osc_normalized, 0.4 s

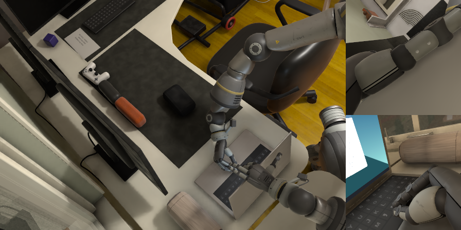R 638 46 33, -56 62 -55, 67 73 13, 0, tips 12 35 104, 18 42 106, 3 41 105, -9 38 99, -17 40 90. L 609 119 186, 46 -45 -77, -55 54 -64, 0, tips 104 -16 34, 17 -26 80, 5 -28 80, -11 -93 101, -30 -101 75. Camera 686 521 1252, 11 -52 -85, -98 8 -18

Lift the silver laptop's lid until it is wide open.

[0.070, -0.048, 0.000, 0.000, 0.000, 0.000, 1.00, 0.000, 0.000, 0.000, 0.000, 0.000, 0.000, 0.000, 0.000, 0.000, 0.000, 0.000, 0.000, 0.000, 0.000, 0.000, 0.070, -0.048, 0.005, 0.000, 0.000, 0.000, 1.00, 0.000, 0.000, 0.000, -0.008, 0.000, 0.001, 0.000, 0.000, 0.000, 0.000, 0.000, 0.000, 0.000, 0.000, 0.000]
